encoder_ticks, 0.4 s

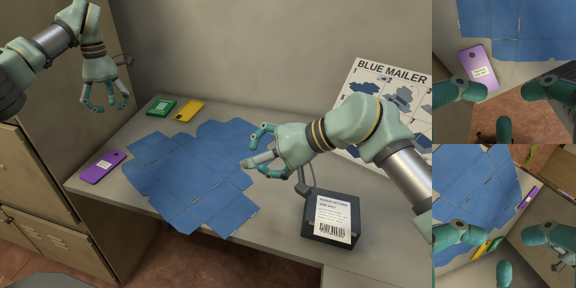R joints 79 47 -67 89 -85 82 105, 554 -133 210, 6 77 -63, -1 64 77, 40, tips 0 -28 132, 24 14 132, -24 14 132. L joints 100 21 -89 28 -136 136 -129, 640 299 214, -11 -7 -99, 6 -100 6, 40, tips 0 28 133, 24 -14 133, -24 -14 133. Torso joints 289. Base. Camera 136 -226 615, 71 29 -64, 34 -94 -5
2951,2579,1285,3059,1082,2979,3242,40,0,-28,132,24,14,132,-24,14,132,3191,2286,1041,2364,501,3593,577,40,0,28,133,24,-14,133,-24,-14,133,289,0,0,2048

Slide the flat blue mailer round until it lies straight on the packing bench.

3135,2422,1128,3108,917,3148,3567,40,0,-28,133,25,14,133,-24,15,133,3191,2287,1041,2366,501,3593,578,40,0,28,133,24,-14,132,-24,-14,133,289,0,0,2048
